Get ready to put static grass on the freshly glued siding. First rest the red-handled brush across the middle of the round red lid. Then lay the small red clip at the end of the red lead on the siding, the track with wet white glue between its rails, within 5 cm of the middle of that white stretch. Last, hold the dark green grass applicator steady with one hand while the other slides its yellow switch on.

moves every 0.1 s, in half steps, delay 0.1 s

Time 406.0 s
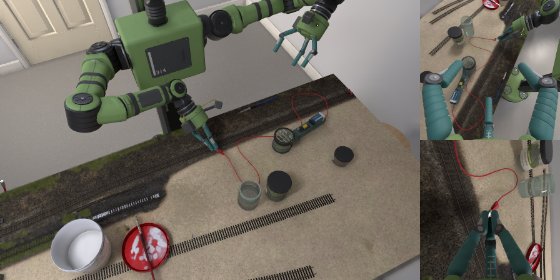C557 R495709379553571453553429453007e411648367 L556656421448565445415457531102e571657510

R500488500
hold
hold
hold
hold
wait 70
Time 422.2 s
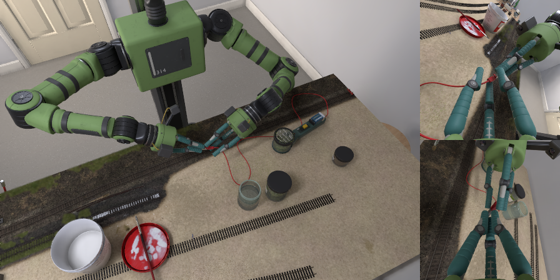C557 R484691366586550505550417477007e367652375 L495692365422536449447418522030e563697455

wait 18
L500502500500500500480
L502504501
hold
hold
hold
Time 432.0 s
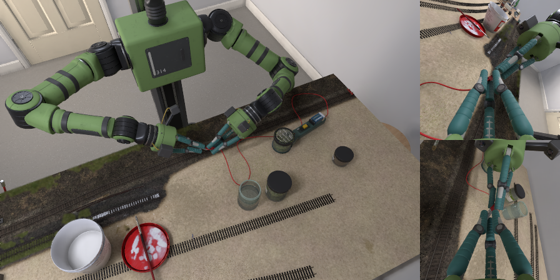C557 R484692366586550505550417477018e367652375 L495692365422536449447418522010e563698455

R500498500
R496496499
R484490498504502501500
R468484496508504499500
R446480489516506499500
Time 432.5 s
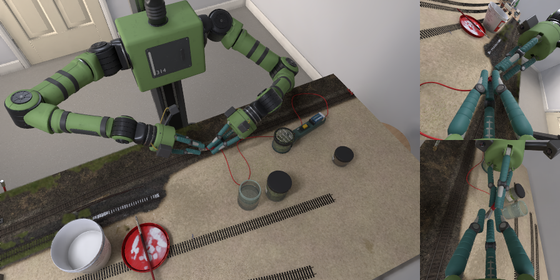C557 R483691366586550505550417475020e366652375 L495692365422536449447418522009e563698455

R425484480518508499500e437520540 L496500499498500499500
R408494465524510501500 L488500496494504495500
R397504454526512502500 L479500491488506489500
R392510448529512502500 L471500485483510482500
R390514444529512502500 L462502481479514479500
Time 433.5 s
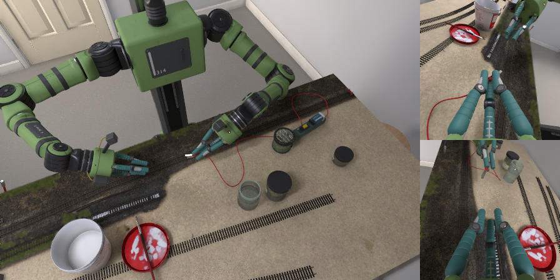C557 R440692347587548510543434439020e344663393 L482693360424543451436441549009e558697445

R390516444528512503500 L448502476472522474500
R392516443528512503500 L450502477472522474500
R397516447528512503500e510496487 L450502477471522473500
R405516450526510502500e516494479 L450500477472522474500e481486473
R416514456523508503500 L450502477472522474500e467480457
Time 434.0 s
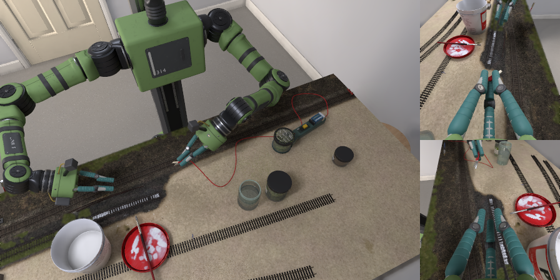C557 R416695335587547512538450422020e343664394 L471693354425548454436468570009e551694434

R428512463519508505500 L450504477472522474500
R441508468515506504500 L449502474472524474500
R454508475512504504500 L448502476474524475500
R466506482509504502500 L450500477474524475500
R481504488 L450502477474524475500
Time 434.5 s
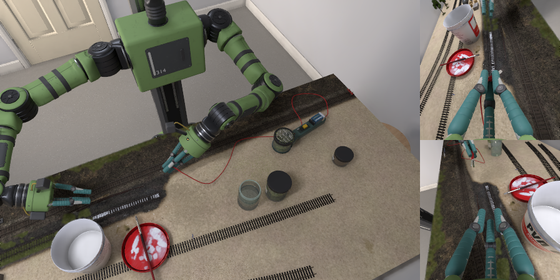C557 R401698327587547514535461415020e347664389 L459694349427554457447496585009e543689425

L450502477474526475500
L449502478474526475500
L450502477474526475500
L450502477474526475500
L450502477474526475500
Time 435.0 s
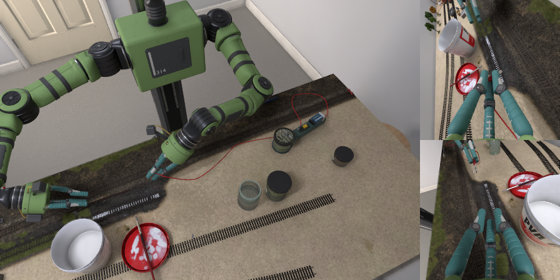C557 R399698326587547514534463414020e348664388 L447695343430560460469525592009e531683415

L450502477475528476500
L450502477475528476500
L450502477475528476500
L450502477474528478500
L451504478476528479500
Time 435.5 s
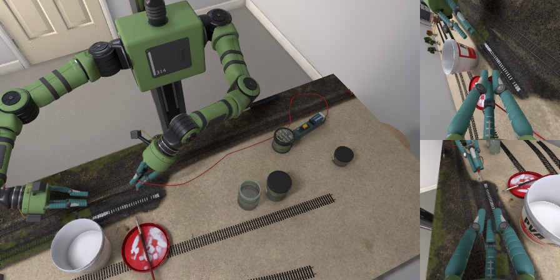C557 R399698326587547514534462414020e348664388 L437695338433565463493544590009e521678411

L454506478477528480500
L457514480479526481500
L463524482481522483500
L471536485485516486500
L480542490490512490500
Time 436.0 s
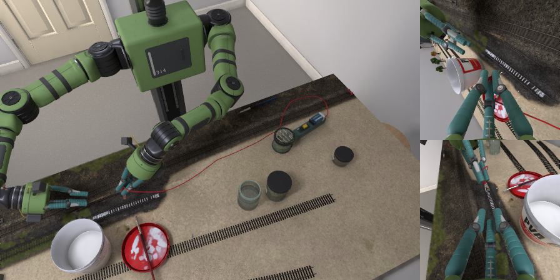C557 R399698326587547514534462414020e348664388 L427698334436568465518557580009e507674407

L491542496
L498534499
L500520500
hold
hold
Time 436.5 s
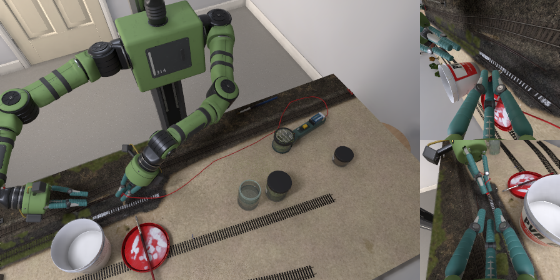C557 R399698326587547514534462414020e348664388 L425706333436569466523559577009e503676408

hold
L500500500504496498500
L500502500510492497500
L498504499516486492500
L497506498522482491500
L497508498523480490500
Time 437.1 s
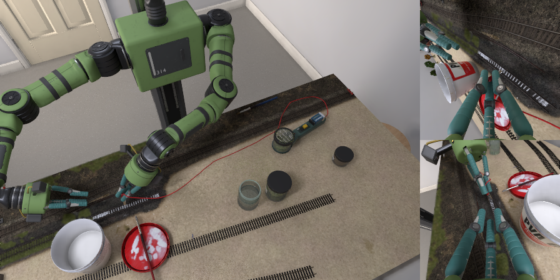C557 R399698326587547514534463414020e348664388 L425706333439572467520555581009e501675407

L496508499521482489500e456456499
L496508502516486492500e470448497
Re500500500 L500504500509490494500e484440501
L504504498504494498500
L506508499
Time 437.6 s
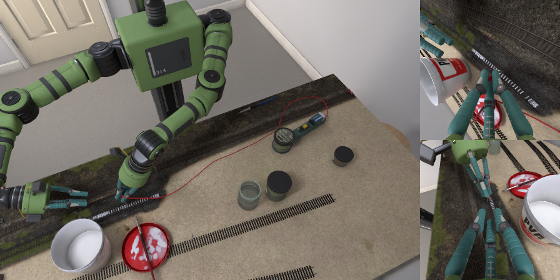C557 R399698326587547514534462414020e348664388 L424708333448580471513541590009e494665407

L502510501
L500510500
L500506500
hold
hold
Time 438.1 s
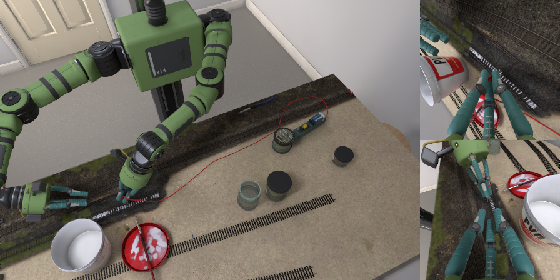C557 R399698326587547514534463414020e348664388 L425709333449581471512541591009e494664407

hold
L500504500
L500506500
hold
hold
hold
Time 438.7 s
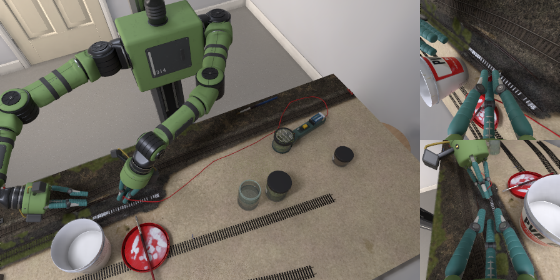C557 R399698326587547514534462414020e348664388 L425710333449581470512541590009e494664407

hold
L500502500501500498510
L500502500501500498508
hold
L498500499
hold
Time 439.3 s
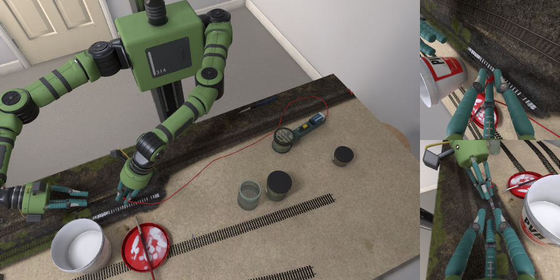C557 R399698326587547514534462414020e348664388 L425710333449581471512540591018e493664407

hold
hold
L500500500500500500511
hold
hold
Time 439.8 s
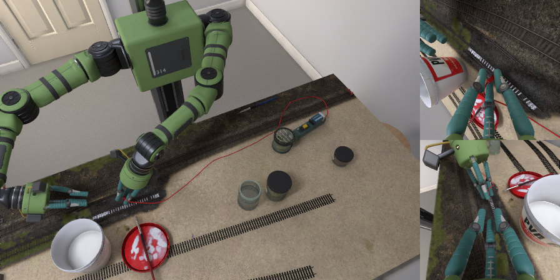C557 R399698326587547514534462414020e348664388 L425710333449581471513540591018e493664407

hold
L502498501
L509486504
L518472509
L528454516498500503500
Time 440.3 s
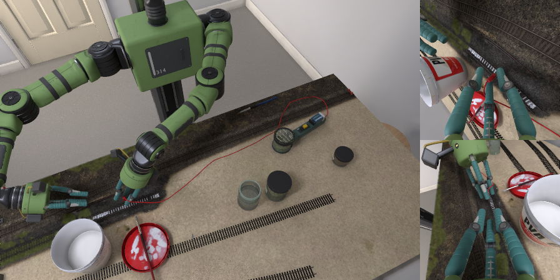C557 R399698326587547514534462414020e348664388 L426708333450581471512540591029e496663407

L537442521495502506500
L539436522493502510500
L537440521492504511500
L529450517493504510500
L522462514494504508500
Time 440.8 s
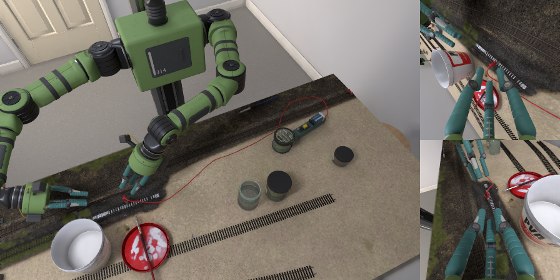C557 R399698326587547514534462414020e348664388 L433697337445577468511545588029e510658407

L512478507
L505492504
hold
hold
R513496512505504504508 L515504519500498503537
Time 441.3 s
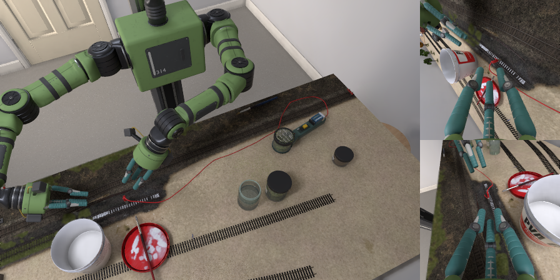C557 R399698326587547514534463414020e348664388 L435693339442575467511547587029e516657409

R531492529507508508500 L533506540
R552484550510512513500 L555510567499496504500e597490531
R569478565511516516500 L567510584499496504500
R579474575514520518500 L577512597500496507500
R587474581515524519500 L581512599500496507500
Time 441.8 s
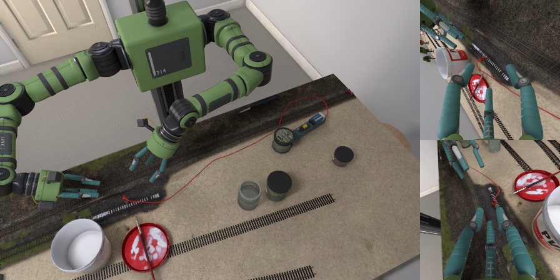C557 R409696335584553510530471409028e342664395 L445694350441573465508548587066e530656413

R591474582515526519500 L586512598501496508500
R597476581517526518500 L590512596502496507500
R601476579518526513500 L597508591502496507500
R603480576519526512500 L600504586501496506500e597510607
R606484573518526509500 L606498578500496507500
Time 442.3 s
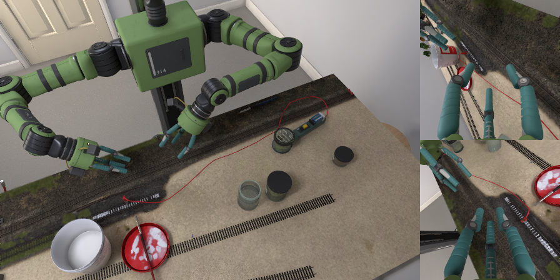C557 R430690352577563501514485402028e338664402 L465697372438569463501549587066e555657430

R608486570518526506500e526474462 L610496574500496507500
R610488566518526503500e538466451 L615492567501496508500
R613490563517526501500e549456442 L618490562
R612492560517528501500 L620488556501498506500
R614490559517528498500 L620486556501498506500
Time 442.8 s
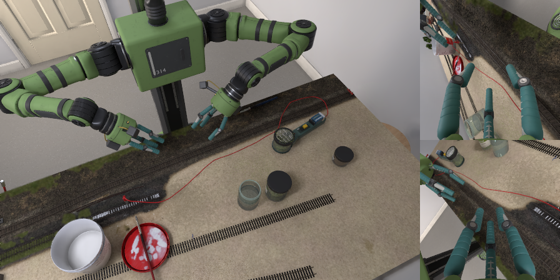C557 R454687367574567495495498400028e344658393 L489695388436566460496549587066e573661459

R614492559517528498500 L620486556501496508500
R614492562517526498500 L620486556501496508500
R615492560517526498500 L622486555500496507500
R614492559518528496500e637440446 L622486555500496507500
R614492554516528495500e647448456 L624486554501496506500
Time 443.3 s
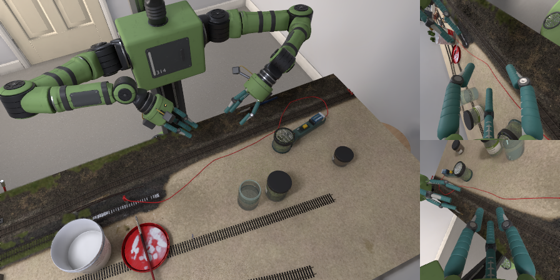C557 R479686381573568488475510404028e366645377 L516692400434562458490548587066e576665488

R614492554515528494500e653458468 L624486552500496507500
R618496552516526492500e657476476 L626488546500498507500
R621500549516526489500e655490487 L629490538500498507500
R623502543514526485500e651502497 L632492528501496508500
R621506539512524484500e645514507 L634494519501496508500
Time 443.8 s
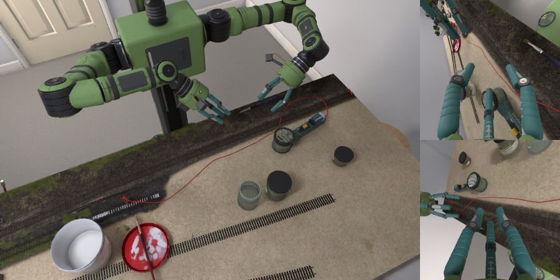C557 R506685393573566481457523413028e400636370 L543689411431558456485548586066e573664505

R622506535512524481500e638526514 L634498512500496507500
R620510531510522480500e629534522 L635500505500496507500
R615510524507520480500e615538527 L635502497501496506500
R605510520506518482500e600536531 L633504493501496506500
R589508515505514484500e581536529 L624506492501496506500
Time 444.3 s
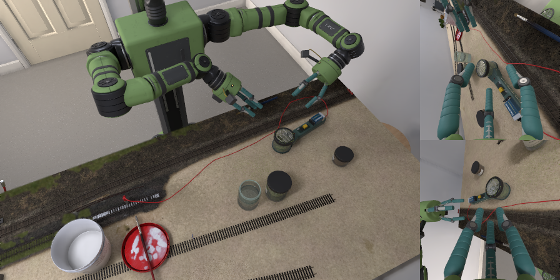C557 R532686400578557473447535423028e430641374 L573689413430554454479546586066e575665500

R573508513505512484500e565530527 L612510492501496506500
R557506508504510488500e549526522 L592518492499498504500
R544506506503508490500 L573526493
R526504502 L545534494499500502500
L522536497
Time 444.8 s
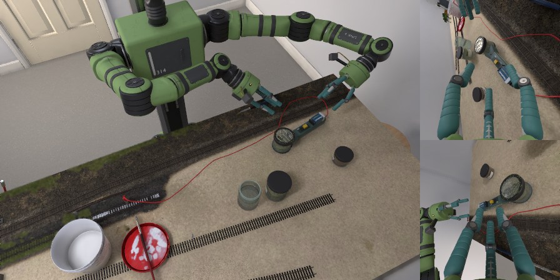C557 R548688403581550468445543429028e446649380 L596693412428551452476546585066e576666475

L506526499
L500512500
hold
hold
R500500500
L501502498
